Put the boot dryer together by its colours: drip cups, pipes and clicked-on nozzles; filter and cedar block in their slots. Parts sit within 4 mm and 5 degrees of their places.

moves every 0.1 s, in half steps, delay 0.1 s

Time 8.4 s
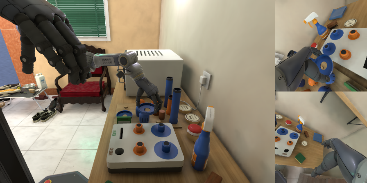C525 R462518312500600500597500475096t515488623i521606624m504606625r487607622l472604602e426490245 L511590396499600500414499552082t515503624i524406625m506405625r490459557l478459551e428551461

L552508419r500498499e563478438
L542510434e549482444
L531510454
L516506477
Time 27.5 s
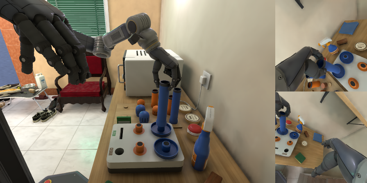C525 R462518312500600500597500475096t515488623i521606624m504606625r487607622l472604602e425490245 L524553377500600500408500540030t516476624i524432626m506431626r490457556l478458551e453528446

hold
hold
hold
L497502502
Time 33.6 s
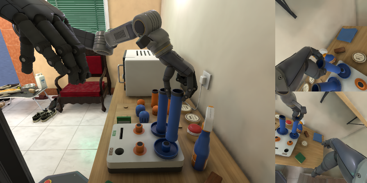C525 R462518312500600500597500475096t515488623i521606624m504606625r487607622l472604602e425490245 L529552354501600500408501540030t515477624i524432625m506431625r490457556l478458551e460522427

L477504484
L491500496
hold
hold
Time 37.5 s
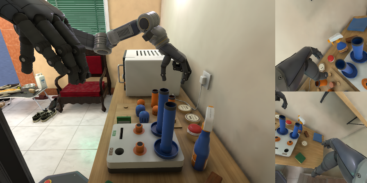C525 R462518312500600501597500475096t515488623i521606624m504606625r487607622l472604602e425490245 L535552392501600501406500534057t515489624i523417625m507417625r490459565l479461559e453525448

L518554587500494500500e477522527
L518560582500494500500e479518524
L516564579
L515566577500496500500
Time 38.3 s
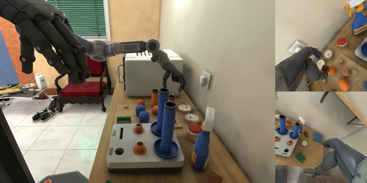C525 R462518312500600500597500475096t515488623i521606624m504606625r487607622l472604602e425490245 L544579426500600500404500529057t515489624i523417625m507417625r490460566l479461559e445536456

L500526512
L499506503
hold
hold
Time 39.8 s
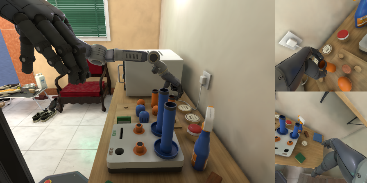C525 R462518312500600500597500475096t515488623i521606624m504606625r487607622l472604602e425490245 L545594430500600500404500528034t515479625i523429626m507429626r490460566l479461559e444541452

Lt501497499i500502499m500502499
Lt502486496i499504498m499504497r500500498l500500498
L497500502t503475492i498507497m499507495r500500497l501500497
L497476502t503473492i498511497m499511495e502488511
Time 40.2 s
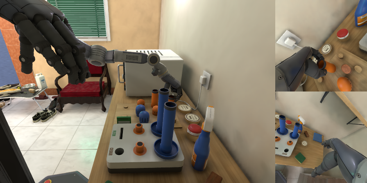C525 R462518312500600500597500475096t515488623i521606624m504606625r487607622l472604602e425490245 L545595429500600500404500528031t515478624i524431625m506431625r490460565l479461559e444541452

L496448500i498514496m500513495r500500497l501499497e501480518
L482428492499502498500t502476493m500514495r500500497e492484526
L460424484l500500498e481492534
L437438474500504500500r500500497l500500498
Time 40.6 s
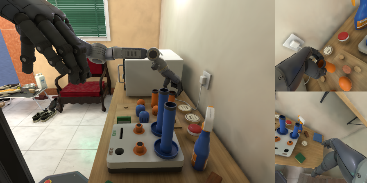C525 R462518312500600500597500475096t515488623i521606624m504606625r487607622l472604602e425490245 L543583428500600500404500529030t515476624i523431625m506432625r490460561l479460555e442538458

L419458468
L411476462498506501500r500499497l500499498
L409486455498506501500
L413492446501506502500e466526513
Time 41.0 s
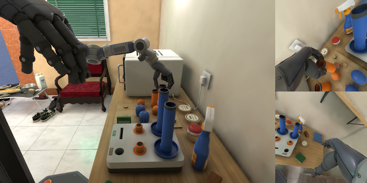C525 R462518312500600500597500475096t515488623i521606624m504606625r487607622l472604602e425490245 L525575421501600500405501532030t515477624i523431625m506432625r490459558l479460553e432544465

L422492437501506502500m500512496r499499498l500499499e478518506
L434490425499506503500
L445490417499506503500
L457492409500506500500t501475492r500498499l500499499
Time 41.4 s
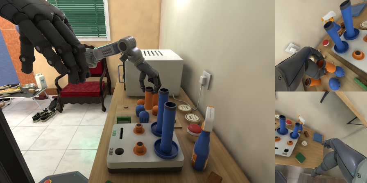C525 R462518312500600500597500475096t515488623i521606624m504606625r487607622l472604602e425490245 L511574409501600500406500535030t515477624i523431625m506432625r490459557l478459552e429548465

L466492406500506500500
L474492407e539492464
L478494414498504501500e539490464
L480500430e529496467
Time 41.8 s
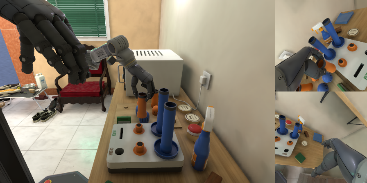C525 R462518312500600500597500475096t515488623i521606624m504606625r487607622l472604602e425490245 L502572386500600500408500539030t514476624i524431625m506431625r490457556l478458551e437547456

L485506451500502500500
L491504473
hold
hold
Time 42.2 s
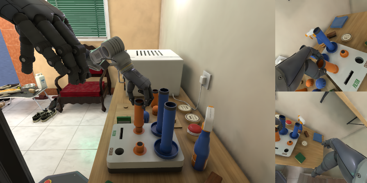C525 R462518312500600500597500475096t515488623i521606624m504606625r487607622l472604602e425490245 L500573377500600500408500540030t514476624i524431625m506431625r490457556l478458551e439548452

hold
hold
hold
L498500504
hold
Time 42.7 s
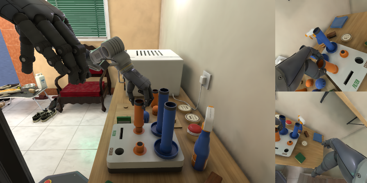C525 R462518312500600500597500475096t515488623i521606624m504606625r487607622l472604602e425490245 L500573377500600500408500540030t514476624i524431625m506431625r490457556l478458551e439548452

hold
hold
L497504502499500498500
L497510502501500497500
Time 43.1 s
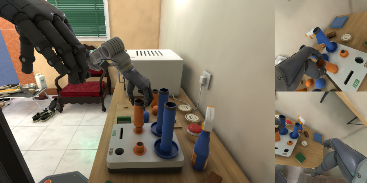C525 R462518312500600500597500475096t515488623i521606624m504606625r487607622l472604602e425490245 L500573377500600500408500540030t514476624i524431625m506431625r490457556l478458551e438548453

L497514502501500497500
L498516504
L498522504
L498528501
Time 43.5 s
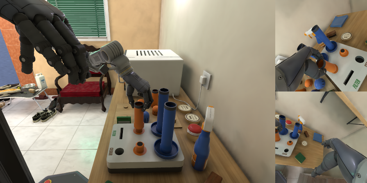C525 R462518312500600500597500475096t515488623i521606624m504606625r487607622l472604602e425490245 L500578378501600500408501540030t514476624i524431625m506431625r490457556l478458551e436551453

L498528501
L498522501
L498512501t503475493m500514495
hold
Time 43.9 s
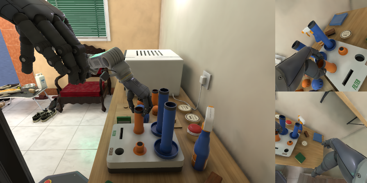C525 R462518312500600500597500475096t515488623i521606624m504606625r487607622l472604602e425490245 L500582377501600500408501540030t514476624i524431625m506431625r490457556l478458551e435553452

hold
L497500502t501487498i499507499m500507498
Lt499500500i499500500m499500500
L498498501t500501500i500498500m500498500
Lt500502500i500497500m500497500
L497498502t500503500i500496500m500496500
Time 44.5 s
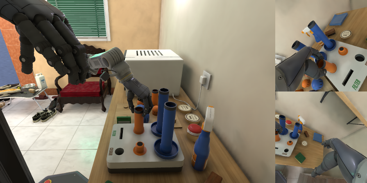C525 R462518312500600500597500475096t515488623i521606624m504606625r487607622l472604602e425490245 L500582377501600500408501540034t514479624i524429625m506429626r490457556l478458551e435553452

L497490502t500507500i500492500m500492500r500501502l500501501
L498466504t501511500i500489500m500489500r500504503l501502505
L497442511t501509500r500501505l500502503e519472512
L492448546500498500500r500501504l501502506e497478532
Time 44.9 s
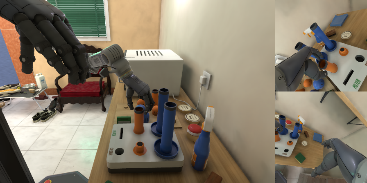C525 R462518312500600500597500475096t515488623i521606624m504606625r487607622l472604602e425490245 L500575378502600500408502540054t515488624i524419626m506419626r490460559l478460554e437550453

L489466580500496500500t500501500r500499505e467494547
L487488600498496501500r500501505l501501504e447506552
L487502605501496502500r500501504
L492510602501496502500r500500502
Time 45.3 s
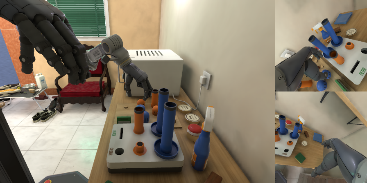C525 R462518312500600500597500475096t515488623i521606624m504606625r487607622l472604602e425490245 L498572398501600500407501537057t515489624i524417625m506417626r490460565l479461559e426550464

L500512599500494500500r500500501l500500501
L513514599500494500500
L525514599501496502500e470492524
L538514594501496502500e487484521
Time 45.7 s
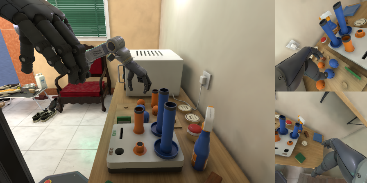C525 R462518312500600500597500475096t515488623i521606624m504606625r487607622l472604602e425490245 L500574417501600500406501534057t515489624i524417625m506417626r490460566l479461560e417553469

L548514588500494500500e502482515
L557514582500494500500
L563512577500494500500
L563518570
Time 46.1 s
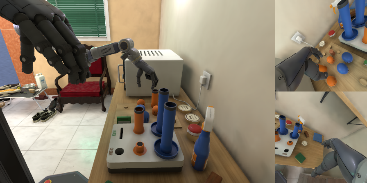C525 R462518312500600500597500475096t515488623i521606624m504606625r487607622l472604602e425490245 L514578438500600500405500530057t515489624i524417625m506417626r490460566l479461560e419547472

L558524564502496499500
L541530548
L524532530
L511520515
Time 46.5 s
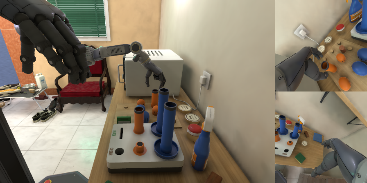C525 R462518312500600500597500475096t515488623i521606624m504606625r487607622l472604602e425490245 L524585449499600500404499528057t515489624i524417625m506417626r490460566l479461560e424545471

hold
hold
hold
hold
hold
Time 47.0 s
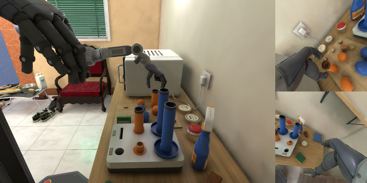C525 R462518312500600500597500475096t515488623i521606624m504606625r487607622l472604602e425490245 L525586450500600500404500528057t515489624i524417625m506417626r490460566l479461560e424545470

L499498498
hold
L499498498
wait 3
L497524499t500492500i500508500m500509500e498504497
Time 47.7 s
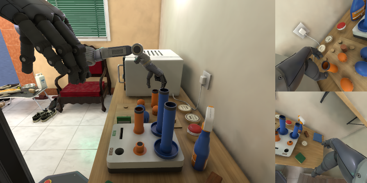C525 R462518312500600500597500475096t515488623i521606624m504606625r487607622l472604602e425490245 L525585449500600500404500528057t515489624i524417625m506417626r490460566l479461560e424545470

L497548499t500488500i500512500m500513500e495514491
L497548499t500488500i500512500m500513500e497516490
L499532498t500489500i500513500m500513500
L499514498t500490500i500513500m500513500
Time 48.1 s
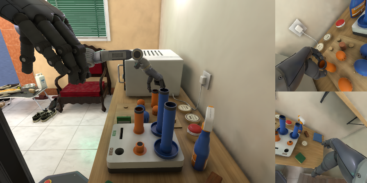C525 R462518312500600500597500475096t515488623i521606624m504606625r487607622l472604602e425490245 L525593449500600500404500528036t515479625i524428626m506428626r490460566l479461560e424548469

Lt500500499i500502500m500502499
Lt501488497i499502498m500503497r500500499l500500499
L497500502t503477493i498505497m500506495r500500497l501500497
L498472501t503472492i498510497m499511495
